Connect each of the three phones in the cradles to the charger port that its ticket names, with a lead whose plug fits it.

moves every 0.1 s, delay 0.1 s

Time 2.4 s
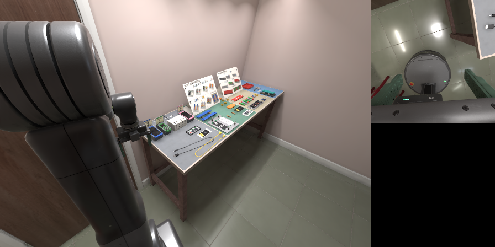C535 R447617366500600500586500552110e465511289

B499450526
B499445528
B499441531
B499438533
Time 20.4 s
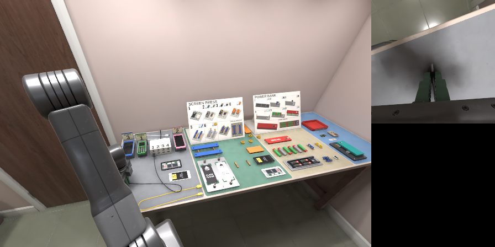C535 R423677362500600500506500600007e430533328

R503463507500509500500
R506471514500518500500
R509485520500526500500
R510494523500529500500
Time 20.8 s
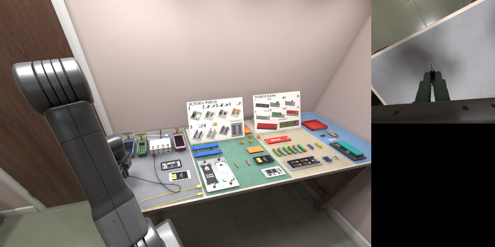C535 R424664366500600500521500598007e438526321

R510498523500530499500
R510500523500530500500
R510500523500530500500
R510500523500530500500
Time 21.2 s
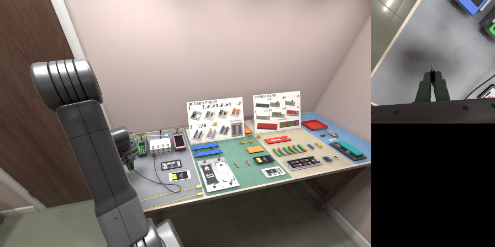C535 R429662376500600500562500578007e441527326

R509499523501529500500
R509500523501529500500
R509501522500528500500
R507506521500522500500
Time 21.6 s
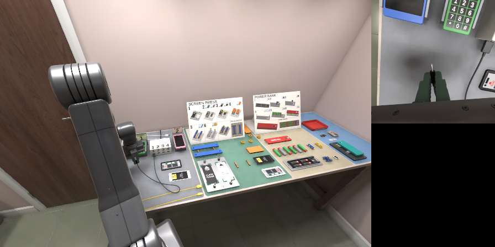C535 R433663387500600500590500543007e443530332

R504512519500515500500
R500514514501507500500
R499512509
R499506504
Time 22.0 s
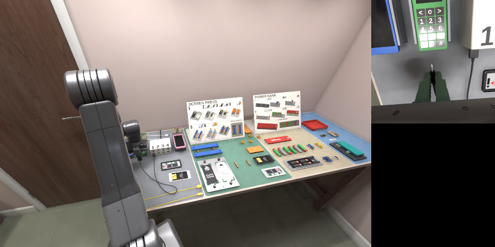C535 R435667395500600500598500520007e442535339

R500501501500500500500
R500499499
hold
hold
hold
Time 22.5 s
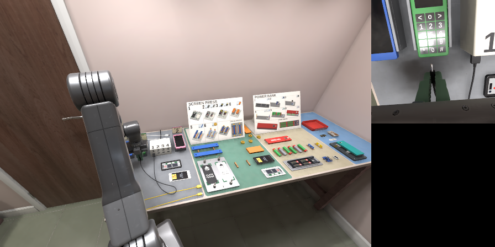C535 R434669397500600500598500520007e442537341

R502500502
R503500505
R501499506
R499499505
R499499504
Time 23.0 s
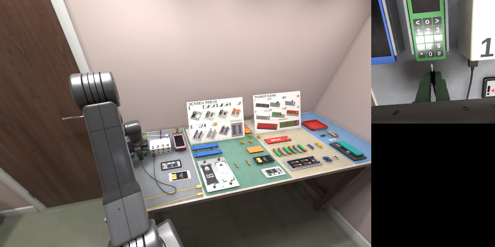C535 R435669399500600500598500520007e442537342

R499499504
R499499505
R499499505
R499499505
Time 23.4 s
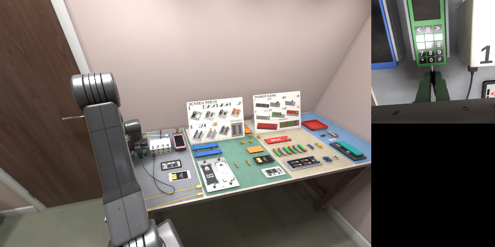C535 R434669401500600500598500520007e442539343

R499499506
R499499506
R498499507
R498499507
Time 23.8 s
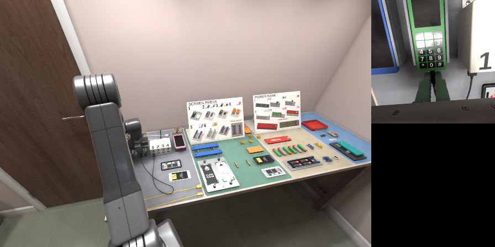C535 R434669403500600499598500520007e442539344

R498499507
hold
hold
R499500503
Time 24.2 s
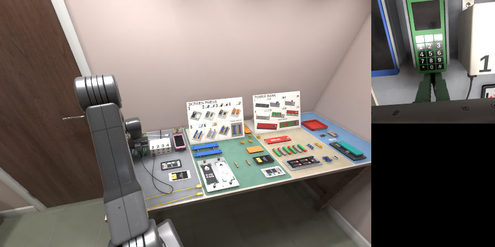C535 R434669404501600498598500520007e441540346

R500500500
R500499499
R500499499
hold
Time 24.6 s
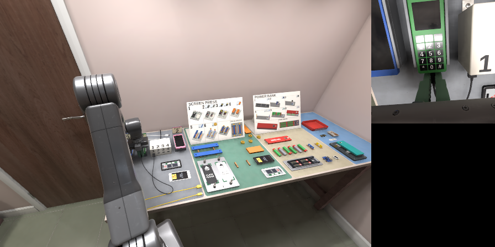C535 R434669404500600500598500520007e442540344

hold
R500499499500500500510
R500499499500500500508
hold
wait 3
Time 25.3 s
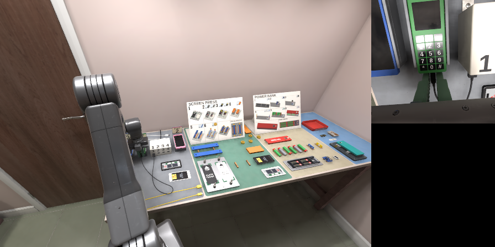C535 R434669403500600500598500520015e442540344

R500496499
R501488498
R505479494500502500512
R512470489500506500500
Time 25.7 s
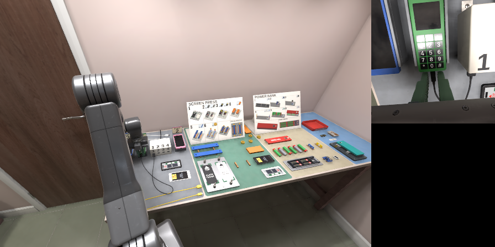C535 R434666403500600500598500519015e443536341

R524474485500512500500
R537488480500518500500
R544499477500522500500
R547502477500523500500
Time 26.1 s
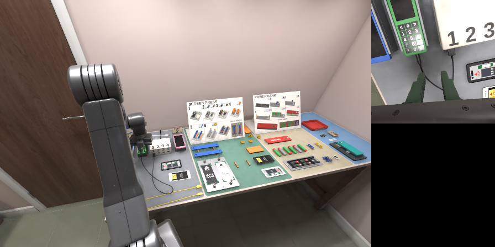C535 R444657397500600500600500502027e449530335

R547502477500524500500
R547502476500524500500
R546502476500523499500
R546502476500523499500
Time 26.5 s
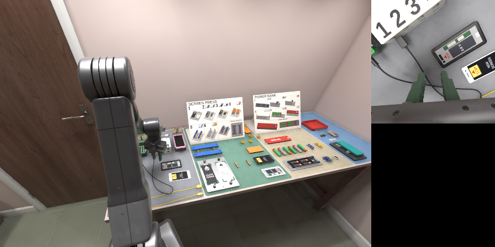C535 R467659386499600500593501462027e462525330

R547502476500523499500
R547502476500523500500
R546502477500523500500
R546503477500524499500
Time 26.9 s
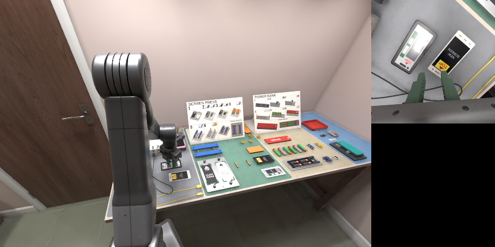C535 R488660375499600500574501432027e473523327

R546503477500524499500
R546502476500523499500
R545501477499522500500
R543502478500521500500
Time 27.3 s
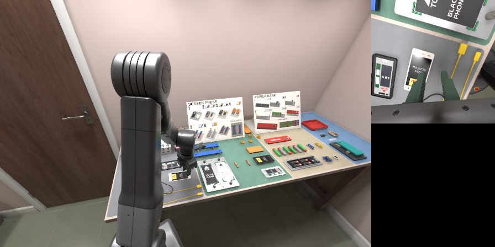C535 R506661366500600500549501413027e481523326

R535502482500518499500
R523501488500512499500
R512500494500506499500
hold
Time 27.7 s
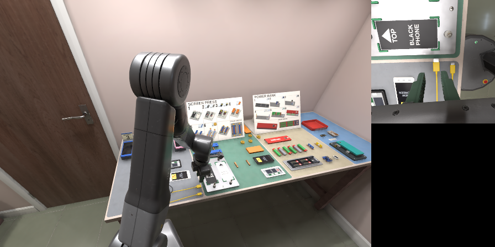C535 R521662359499600500524501403027e489523324

hold
hold
hold
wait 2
R498499499
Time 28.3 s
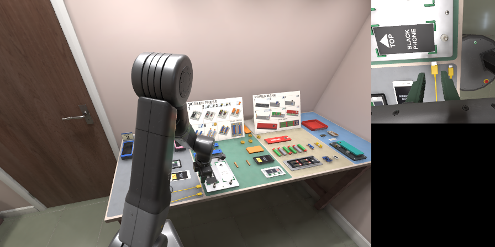C535 R522662358500600500522500402027e490523324

hold
hold
R500500500
R500501500
R498506498500501500500
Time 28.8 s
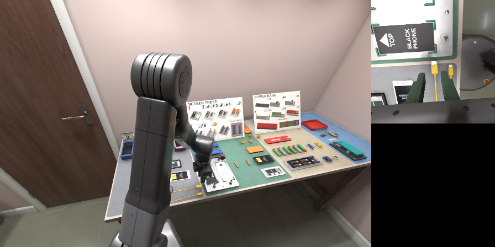C535 R522662358500600500522500402027e490523324

R495512497
R493520497
R492525497500501500500
R493525497
